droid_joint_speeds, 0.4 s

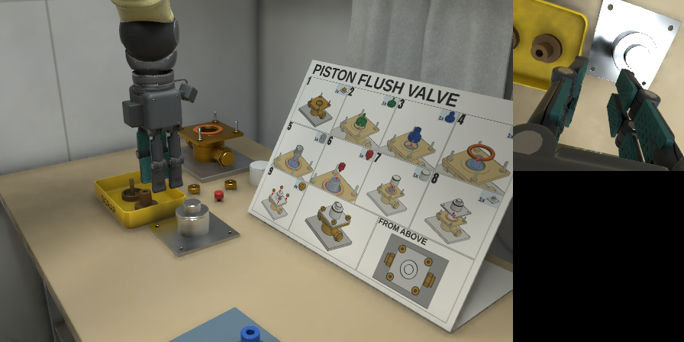R joints 137 3 28 114 -39 -33 53, 638 -7 103, 0 1 -100, 2 -100 -1, 34. Torso joints 597. Camera 332 -757 437, 51 77 -38, 83 -55 0

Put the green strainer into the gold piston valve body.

[0.10, 0.32, -0.27, 0.21, -0.17, 0.06, -0.20, 0.64, 0.000]
